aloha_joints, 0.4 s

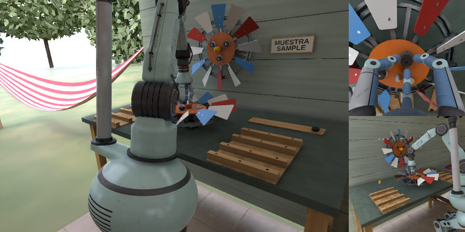R joints -31 19 100 -6 52 69, 404 245 118, 0 1 -100, 82 -57 0, 34, tips 0 -25 147, 22 12 146, -22 13 147. Torso joints 200. Base. Camera -472 -474 390, 70 64 -31, 66 -75 -6
[-0.535, 0.328, 1.746, -0.110, 0.912, 1.205, 0.24, 0.000, -0.025, 0.147, 0.022, 0.012, 0.146, -0.022, 0.013, 0.147, 0.200, 0.000, 0.000, 0.000]

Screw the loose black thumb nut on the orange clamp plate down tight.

[-0.535, 0.329, 1.745, -0.112, 0.912, 0.244, 0.24, 0.000, -0.025, 0.147, 0.023, 0.012, 0.147, -0.021, 0.014, 0.147, 0.200, 0.000, 0.000, 0.000]
